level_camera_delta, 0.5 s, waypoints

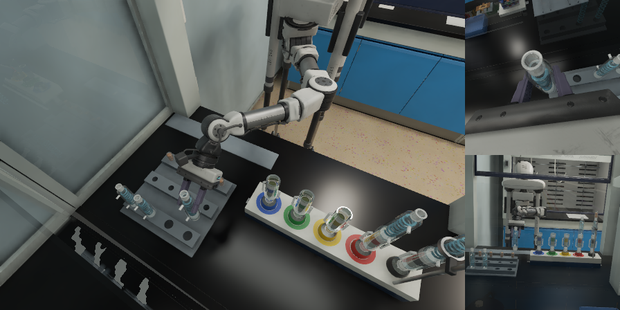R -149 598 256, -38 64 -66, -87 0 50, 37. Base. Camera 862, -4 82 57, 100 4 0

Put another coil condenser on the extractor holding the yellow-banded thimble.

R686444479500501500494 B500500500
